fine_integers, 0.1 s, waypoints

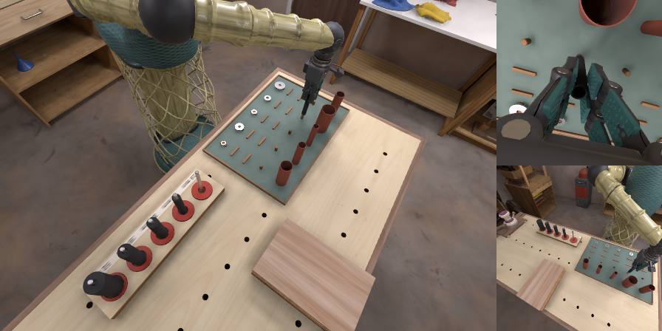R 686 272 1040, 0 0 -100, 27 -96 0, 15. Base. Camera 1072 -382 1697, -37 35 -86, 63 78 4
68556,27173,103983,31126,4230,57,1453,0,0,0

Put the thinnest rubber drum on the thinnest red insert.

68556,27173,105183,31150,3979,-3,740,-4,2,-3
